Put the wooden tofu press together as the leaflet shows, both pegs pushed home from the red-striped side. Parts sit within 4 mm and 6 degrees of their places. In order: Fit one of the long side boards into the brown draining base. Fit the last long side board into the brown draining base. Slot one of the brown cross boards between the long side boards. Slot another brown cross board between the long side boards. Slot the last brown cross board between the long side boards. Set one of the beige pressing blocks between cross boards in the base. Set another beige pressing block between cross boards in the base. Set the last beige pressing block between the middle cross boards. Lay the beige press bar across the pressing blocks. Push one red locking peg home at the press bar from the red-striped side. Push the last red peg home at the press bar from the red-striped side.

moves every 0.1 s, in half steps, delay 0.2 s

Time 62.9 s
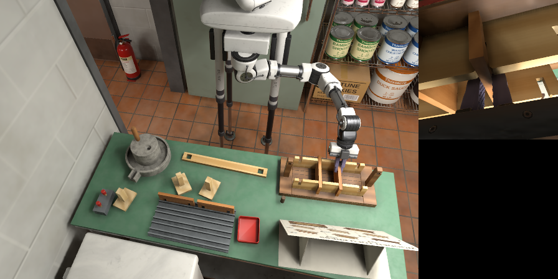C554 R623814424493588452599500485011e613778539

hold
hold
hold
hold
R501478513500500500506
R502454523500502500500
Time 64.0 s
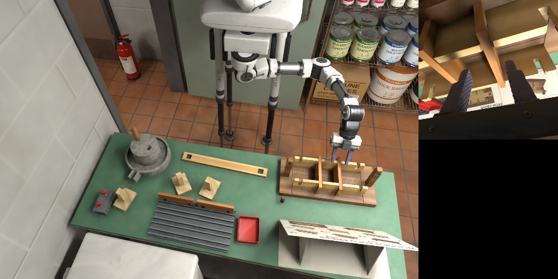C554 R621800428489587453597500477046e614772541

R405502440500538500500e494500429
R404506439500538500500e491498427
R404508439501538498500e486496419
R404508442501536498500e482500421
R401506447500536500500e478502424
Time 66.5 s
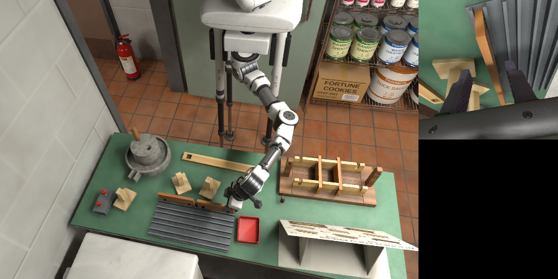C554 R499806384456589509479500402046e563768458

R498504499
R493520500499498502500
R486538503499498504500
R483546503
R481544504499500502500
R481536504499500502500
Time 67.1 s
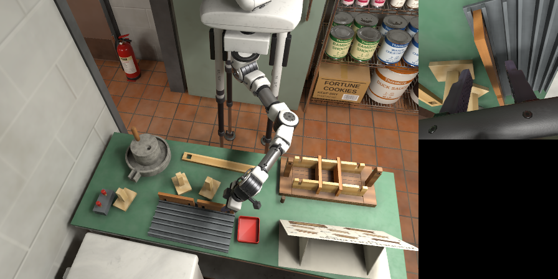C554 R497812384454589509480499402046e564773458

R483528503
R492516502
R497506501
hold
hold
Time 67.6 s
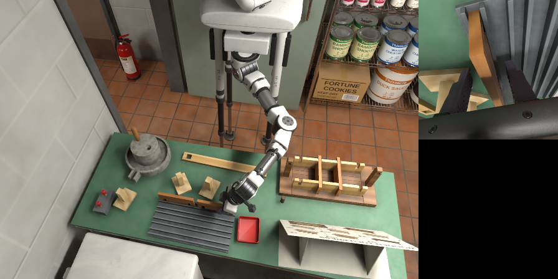C554 R493819385454588508480499402046e563777458

R500500500500500500460
R500500500500500500460
R500500500500500500460
hold
R500500500500500500460
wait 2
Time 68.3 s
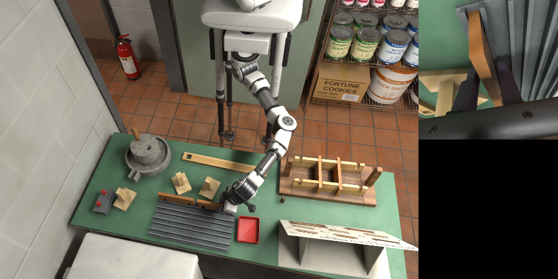C554 R493819385454588508480499402019e563777458

hold
R500488500e503484499
R500466500500498500500
R501436498500492500500
R501410498500484500500
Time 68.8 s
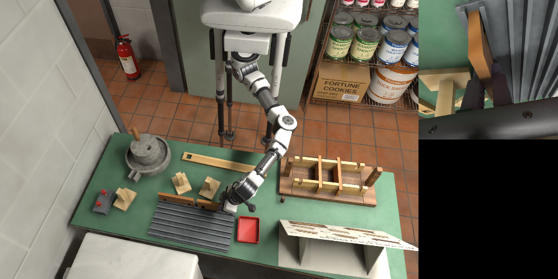C554 R493817385454588508480499402011e563776458

R516404501500476500500e526452512
R545414508500468500500e551456528
R576436516500464500500e569468541
R594462521502466501500e579484554
R603482525502468501500
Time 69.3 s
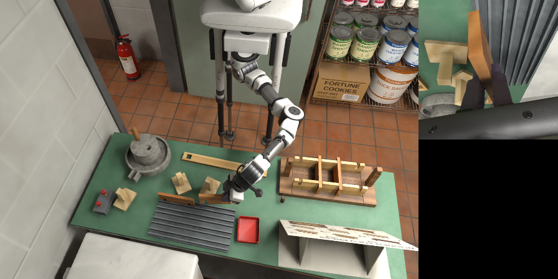C554 R499796386454589498501498400011e569765461

R608494525502468501500
R608498525500470500500
R608500525501470498500e561500567
R608500525501470498500e558494569
R609500526502470501500e552502567
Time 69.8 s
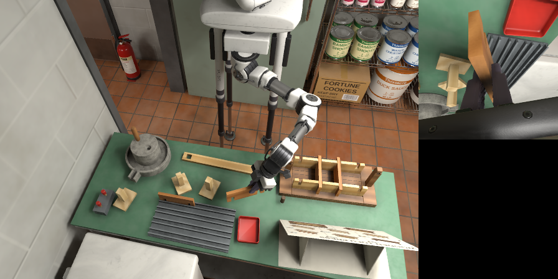C554 R530792393456588484533499406011e592765480

R609500526500470500500e545504566
R609504526501470498500e542504571
R608498525501470498500e535500564
R609496526500470500500e531502561
R611500528500470500500e528502564
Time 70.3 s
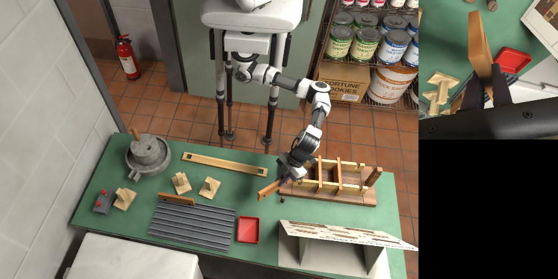C554 R559792400463589473558499419011e605765498

R609500526500470500500e524496561
R609500526501470498500
R609498526501470498500
R610500529500470500500e514498545
R611500528500468500500e512496544
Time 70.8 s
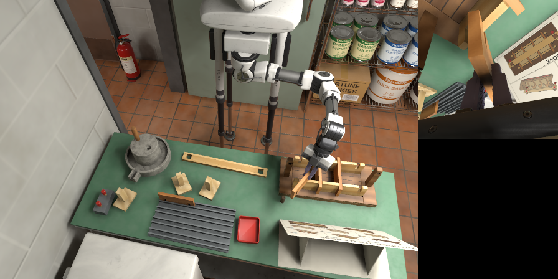C554 R585792407471589465576500435011e610765511

R611500528501468498500e509494542
R608500528501470498500e507492533
R608500528501470498500e505494532
R611498528500470500500e503496524
R608500528500470500500e502496523
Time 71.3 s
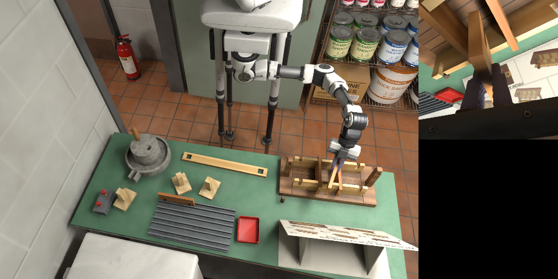C554 R615792414482589459591500459011e613765523

R602500526501472498500e501492517
R584498522501476498500
R561500516501482498500
R535502509500490500500
R515498503
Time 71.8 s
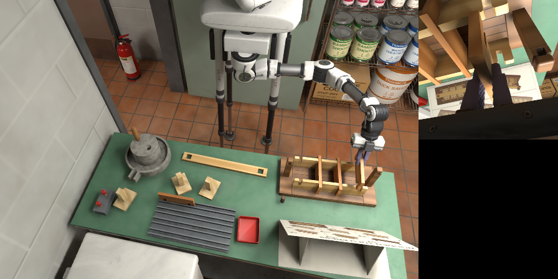C554 R640792421492590456599500483011e613763527

hold
hold
hold
R498510499497500501500
R498520496496500499500
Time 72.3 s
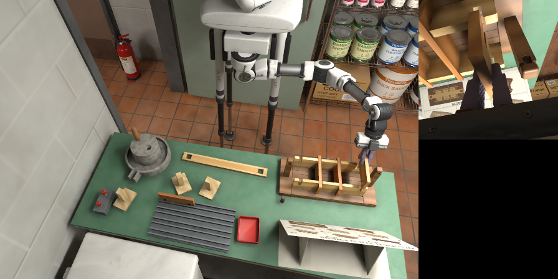C554 R643792422493590456599500486011e613763527

R499524497496500499500
R498520499
R500516500
R500518500
R500530500e501514503
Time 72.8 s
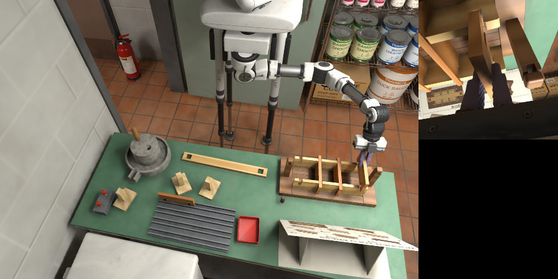C554 R643796421494588454599500486011e613766528

R500542500e500518507
R500546500e499522509
R500548500e499522504
R499544502
R499538502
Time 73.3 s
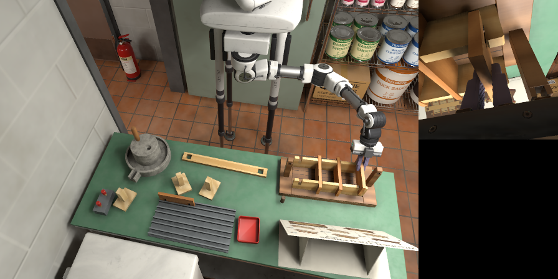C554 R643807421494588454599500486011e613772530

R499528502
R500518500
R497510501
hold
hold
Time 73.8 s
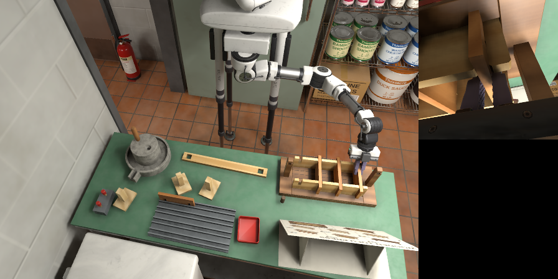C554 R643814421494588454599500486011e613775530

R499502502500500500529
hold
hold
hold
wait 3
R499498497
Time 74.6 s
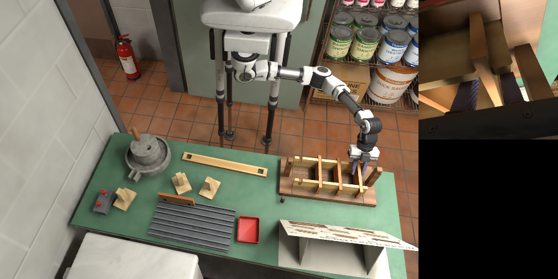C554 R643814421494588454599500486035e613776530

hold
hold
hold
R501478513500500500506
R502454523500502500500
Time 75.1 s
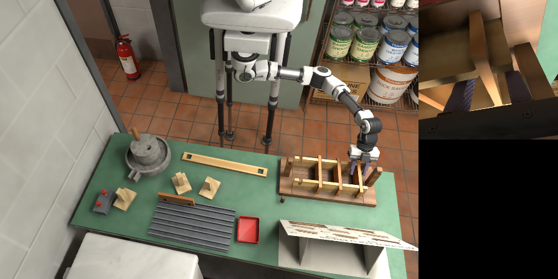C554 R643814421494588454599500486040e613775530

R496432521500506500500e503464517
R481426511500512500500
R446446491502520501500
R413476472502526501500
R397496464500528500500e498500477
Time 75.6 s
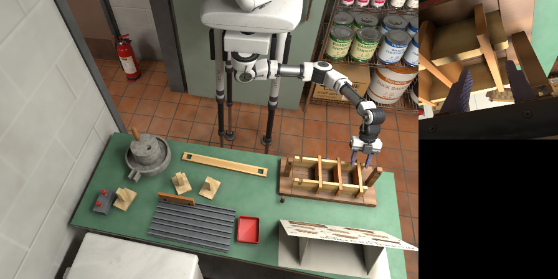C554 R642801425492588454598499481046e614769533

R393502463500528500500e498498475
R394504464500526500500e496502469
R395506462502526501500e494504465
R395506462502526501500
R394506464500526500500
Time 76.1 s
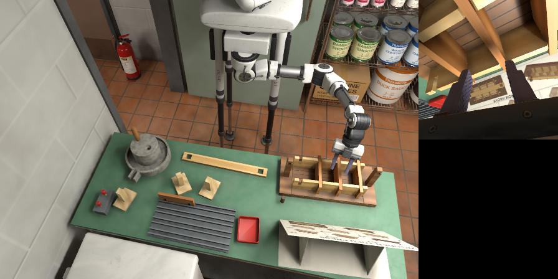C554 R616799416481589457591499458046e613769527

R393506466500526500500e490504457
R395506467500526500500e487502451
R395506467500526500500e485500447
R394508469500526500500e484502449
R393506473500526500500e480504444
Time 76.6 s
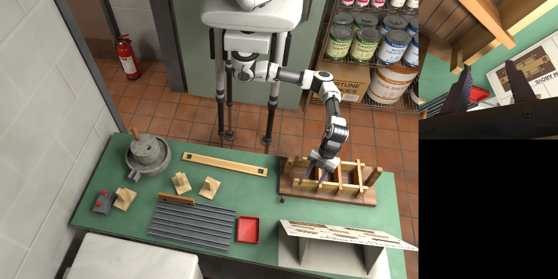C554 R588800407472589464578499438046e611770514

R392504475500526500500e476504441
R393504477500526500500e475496443
R392506479502526501500e470502440
R392504479500526500500e467502440
R391506484500526500500e465502441
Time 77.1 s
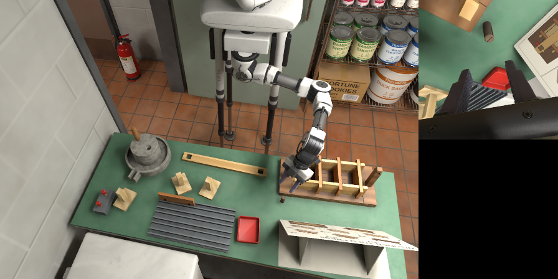C554 R557802399464589473559499419046e603770496

R392506486500526500500e462498441
R391506488500526500500e457500441
R390506490500526500500e453498440
R391506491500526500500e451500444
R390504492500526500500e445500442
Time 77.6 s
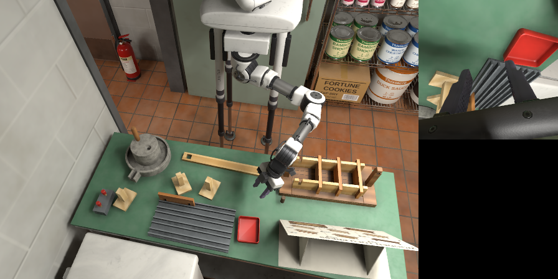C554 R527804395459589482538499408046e592770480

R391506495500526500500e442500445
R390506497500526500500e439500448
R391504498500526500500e435500450
R390504500500526500500e429500451
R391506498500524500500e424498452
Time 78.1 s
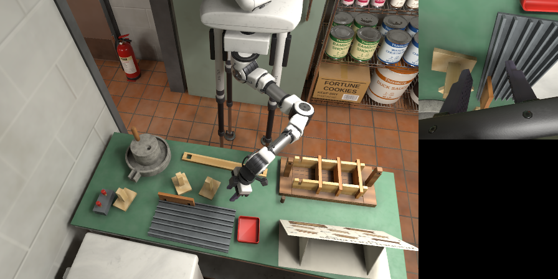C554 R501805393456589492517500401046e580769468

R391504498500524500500e420498457
R393504499500526500500e414498460
R397504500500524500500e413496465
R406506498500522500500e416494471
R429506499500516500500
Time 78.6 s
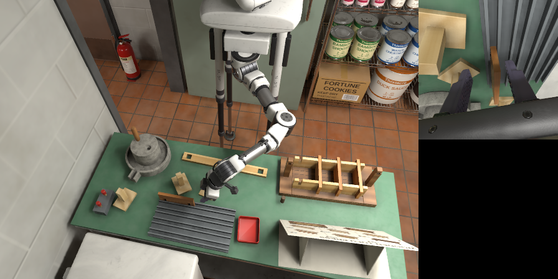C554 R472806393456590503493500400046e558769455

R452500500499510502500
R478500500499506502500
R493500500
hold
hold
